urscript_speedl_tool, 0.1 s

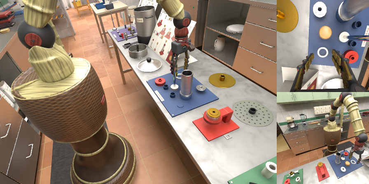R 168 531 778, 0 100 0, -88 0 -48, 70. Base. Camera 584, -9 65 76, 99 14 0

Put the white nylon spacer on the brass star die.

speedl(in_tool([0.005, -0.001, 0.077, 0.00, 0.00, 0.00]), a=5)
rq_move(135)
set_base([0.000, 0.000, 0.00])
